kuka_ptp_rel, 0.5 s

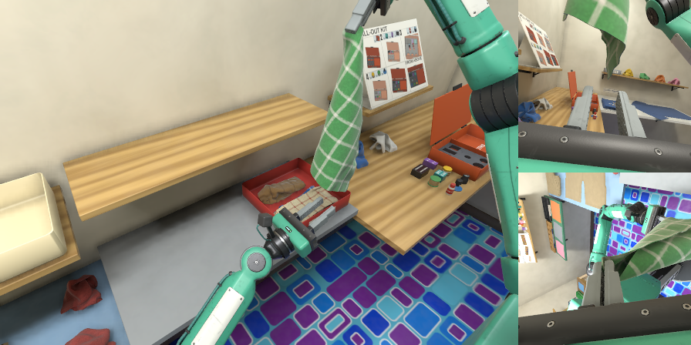R joints 138 25 -93 39 -22 115 -148, 546 -188 1495, -15 71 -69, 26 -65 -72, 2. L joints 57 23 -58 112 134 -17 -62, 495 -131 1118, -3 -95 31, -100 3 1, 30. Torso joints 542. Base. Camera 183 281 1605, 64 -46 -61, -58 -81 -1

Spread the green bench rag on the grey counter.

R: PTP_REL {A1 0.04, A2 -0.20, A3 0.00, A4 -0.39, A5 0.00, A6 0.20, A7 -0.03}
R: GRIP(0.2)
L: PTP_REL {A1 0.21, A2 -2.64, A3 -1.56, A4 -0.61, A5 -0.15, A6 3.74, A7 -1.95}
SET_torso({t1 -1.0})
